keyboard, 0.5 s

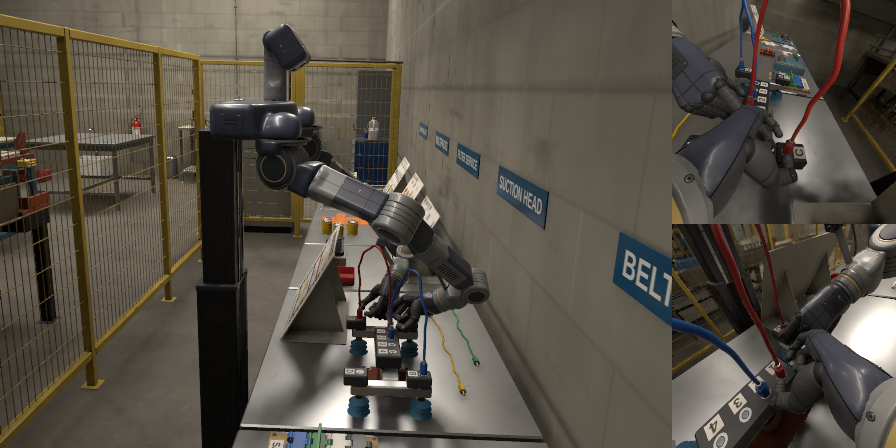R 157 593 1353, -67 69 -27, -39 -2 92, 18, tips 17 24 107, 17 70 108, 6 43 73, -10 42 64, -21 39 58. L 84 599 1448, -74 64 -19, -22 3 97, 17, tips 17 -25 106, 17 -69 108, 7 -43 74, -10 -40 64, -21 -39 59. Base. Camera 1569, 1 23 97, 100 -2 0

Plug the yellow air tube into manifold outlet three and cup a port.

R> d12 r18 w5 x1 middle 0 0 1 ring 0 -1 1 little 0 0 2 L> d12 r17 w4 ring 0 -1 2
